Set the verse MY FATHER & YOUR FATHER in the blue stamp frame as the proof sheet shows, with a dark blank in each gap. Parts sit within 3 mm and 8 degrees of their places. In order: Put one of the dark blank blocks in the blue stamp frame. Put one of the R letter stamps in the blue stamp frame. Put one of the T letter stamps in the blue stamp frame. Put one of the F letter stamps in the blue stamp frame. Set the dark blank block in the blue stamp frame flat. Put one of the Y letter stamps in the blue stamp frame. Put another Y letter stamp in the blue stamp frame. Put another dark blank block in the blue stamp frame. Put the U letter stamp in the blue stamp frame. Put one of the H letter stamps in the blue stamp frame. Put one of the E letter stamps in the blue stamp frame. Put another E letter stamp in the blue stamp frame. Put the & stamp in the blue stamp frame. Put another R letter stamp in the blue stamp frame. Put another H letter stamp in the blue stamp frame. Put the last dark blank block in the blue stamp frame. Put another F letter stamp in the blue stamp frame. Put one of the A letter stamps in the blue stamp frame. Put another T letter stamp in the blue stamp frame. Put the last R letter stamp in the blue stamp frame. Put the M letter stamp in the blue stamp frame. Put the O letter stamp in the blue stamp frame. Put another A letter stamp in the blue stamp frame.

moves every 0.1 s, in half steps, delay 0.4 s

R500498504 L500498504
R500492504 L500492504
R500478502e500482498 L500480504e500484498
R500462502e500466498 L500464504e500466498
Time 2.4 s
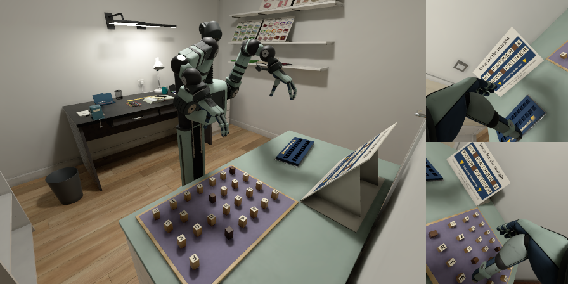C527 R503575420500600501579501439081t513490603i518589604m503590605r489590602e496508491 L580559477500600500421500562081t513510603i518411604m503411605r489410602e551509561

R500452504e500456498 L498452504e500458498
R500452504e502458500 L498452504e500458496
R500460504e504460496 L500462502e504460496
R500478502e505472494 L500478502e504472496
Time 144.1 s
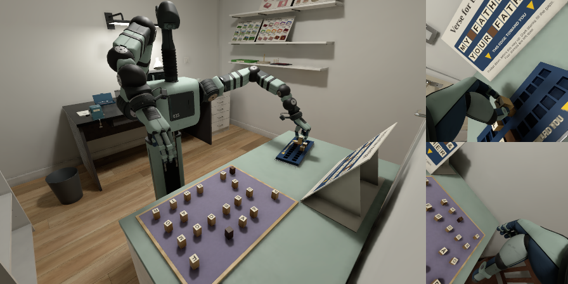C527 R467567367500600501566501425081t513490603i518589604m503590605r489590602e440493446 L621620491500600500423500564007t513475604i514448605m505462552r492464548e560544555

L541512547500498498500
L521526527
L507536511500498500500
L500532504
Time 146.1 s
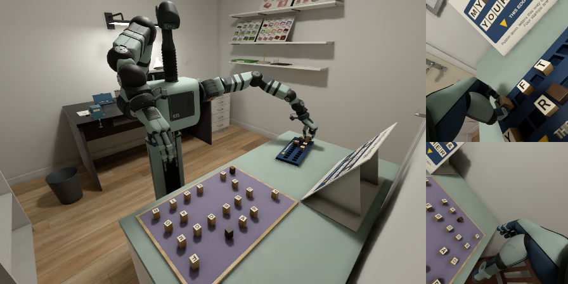C527 R467567367500600501566501425081t513490603i518589604m503590605r489590602e440493446 L641628512500600500421500561007t513475604i514448605m505462552r492464548e562550552

L496506500
L496506502t503484495r500499499
L496506502
L496508502
L498508500
L498506500
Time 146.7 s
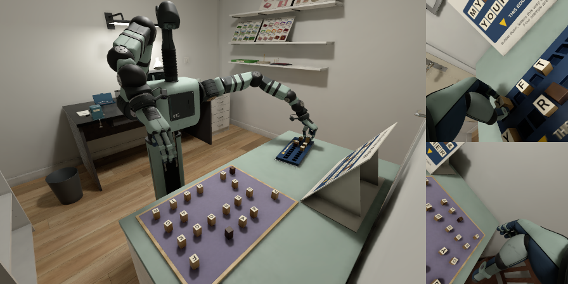C527 R467567367500600501566501425081t513490603i518589604m503590605r489590602e440493446 L641630512500600500421500561007t513475604i514448605m505462552r492464548e562551552

L496506500
L496506500
L496504500
hold
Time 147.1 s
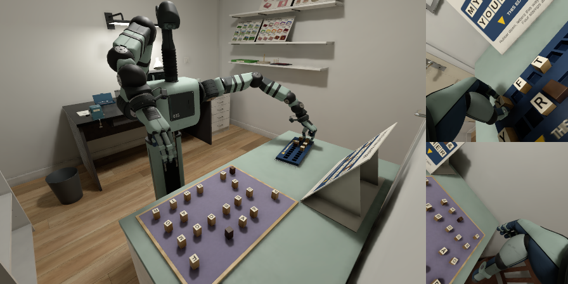C527 R467567367500600501566501425081t513490603i518589604m503590605r489590602e440493446 L641632512500600500421500561008t514475604i514448605m505462552r492463547e563552551

hold
L496498502
hold
Lt501492498i501508498
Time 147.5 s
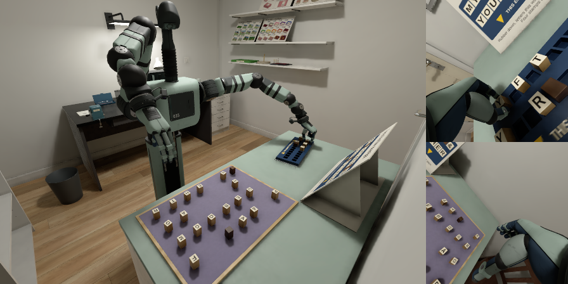C527 R467567367500600501566501425081t513490603i518589604m503590605r489590602e440493446 L641633512500600500421500561008t514475604i514448605m505462552r492463547e563553551

L496500500t500501500i500501500
Li500499500
hold
L498498502t500501500i500499500
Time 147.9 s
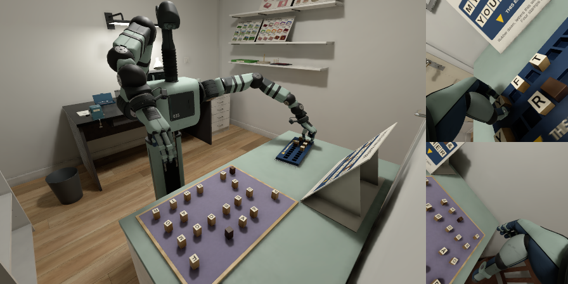C527 R467567367500600501566501425081t513490603i518589604m503590605r489590602e440493446 L641634512500600500421500561007t514475604i514448605m505462552r492463547e563553551

L498494502
L498486500t500504500i500496500
L496478500
L490466497t500502500i500496500m500501503r500501502
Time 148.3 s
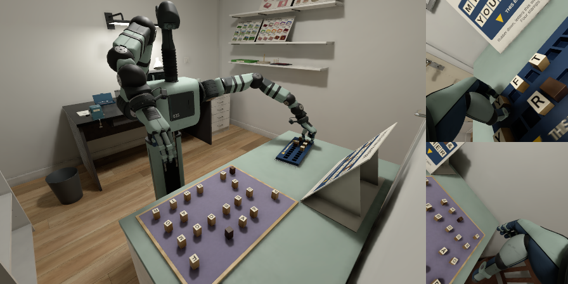C527 R467567367500600501566501425081t513490603i518589604m503590605r489590602e440493446 L640634512500600500421500561010t514477604i513446606m505462552r492463547e563553551

L481452492t499500500m500501506r500502505e490484521
L460448479500502500500t499502500i499497500m500501507r500502505e484486534
L434456462500504500500t499503500i499497500m500500505r500501505
L409472448500508500500m500500504r500501504
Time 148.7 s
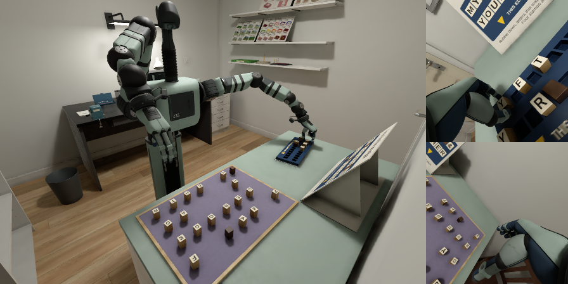C527 R468567367500600501566501425081t513490603i518589604m503590605r489590602e440493446 L640631511500600500421500561015t514480604i513443606m505462552r492463547e563552551

L390486437502508500500m500500502
L383494432502508500500m500500502
L381496430500510500500r500500501
L381498430500510500500
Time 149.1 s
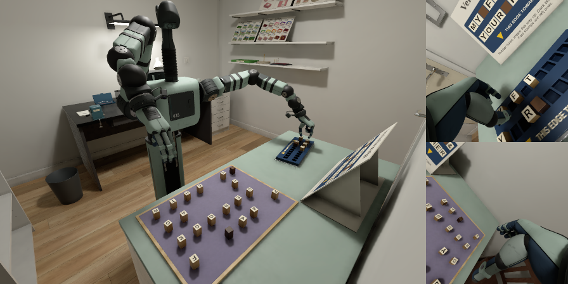C527 R467567367500600501566501425081t513490603i518589604m503590605r489590602e440493446 L631622506500600500422500562019t513482604i513439606m505464560r492466553e559549559

L381498430500510502500
L379498430500510502500
L379496430500508500500e516448447
L381498430500508500500
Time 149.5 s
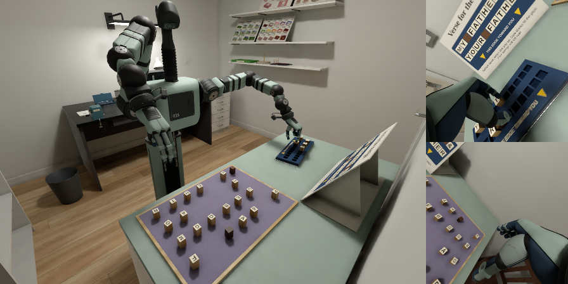C527 R467567367500600501566501425081t513490603i518589604m503590605r489590602e440493446 L607621491501600500426501567020t513483604i513438606m505464562r492466555e556552566

L381498430500510500500
L381498430498510500500
L381498430498508500500
L383496430500508500500
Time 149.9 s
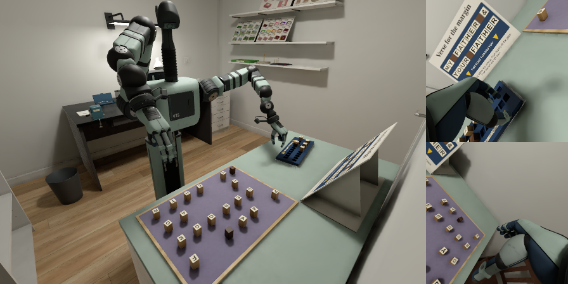C527 R467567367500600501566501425081t513490603i518589604m503590605r489590602e440493446 L582621476500600500430500572020t513483604i513438606m505464562r492466555e558544559

L381496428500508500500e468452337
L383498430500508502500
L391498435498508502500
L406498445498506500500
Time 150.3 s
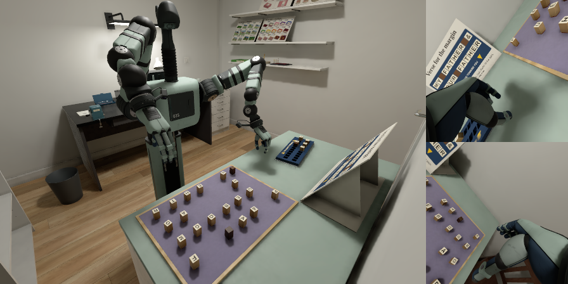C527 R467567367500600501566501425081t513490603i518589604m503590605r489590602e440493446 L557621462501600500435500576020t513483604i513438606m505464562r492466555e560530534

L426500457500504500500
L449500470500504500500
L470500484
L485500492
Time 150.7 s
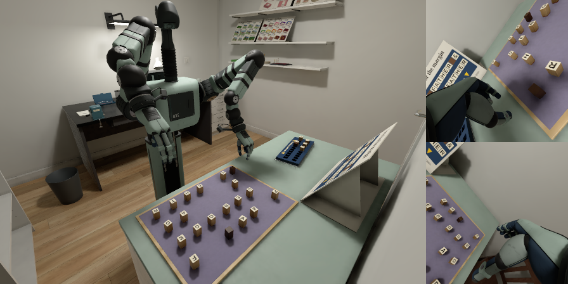C527 R467567366500600501566501425081t513490603i518589604m503590605r489590602e440493446 L533621447500600500440500580020t513483604i513438606m505464562r492466555e550521501

hold
hold
hold
hold
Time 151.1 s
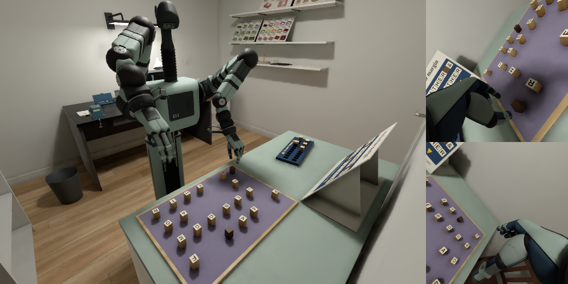C527 R467567366500600501566501425081t513490603i518589604m503590605r489590602e440493446 L524621441500600500442500582020t513483604i513438606m505464562r492466555e539519487

hold
L502500504
hold
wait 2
L498514500
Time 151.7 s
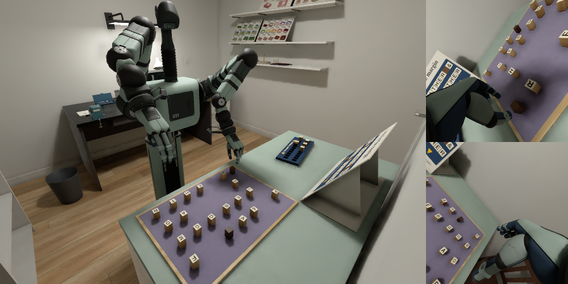C527 R467567366500600501566501425081t513490603i518589604m503590605r489590602e440493446 L523621441500600500442500582020t513483604i513438606m505464562r492466555e539519486

L496528500500498500500t500499500i500501499
L494542499500496500500
L494546499i500503500
L496540500t500499500i500501500e505540474
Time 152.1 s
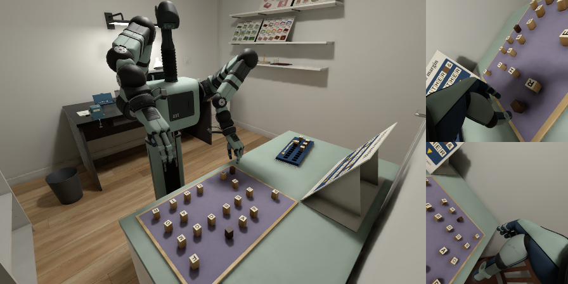C527 R467567366500600501566501425081t513490603i518589604m503590605r489590602e440493446 L524622441500600500442500582020t513483604i513438606m505464562r492466555e539519487

L498528502t500494499i501505499m500500499r500500499
L500516502t500498500i500502500m499500500r500499500
Lt500496500i500503500r500500501
Lm500500501r500500501
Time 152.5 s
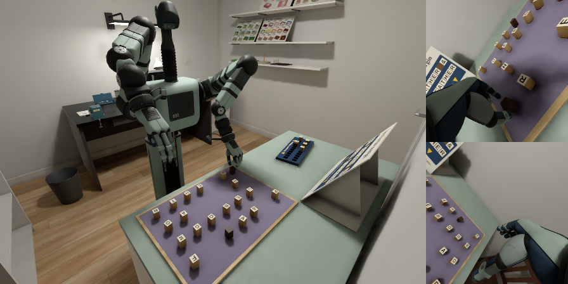C527 R467567366500600501566501425081t513490603i518589604m503590605r489590602e440493446 L523631441500600500441500580018t513483604i513440605m505464562r492466555e538525480

L498500502t500497500i500503500
Lt500497500i500503500
Lt500497500i500503500
Lt500497500i500503500
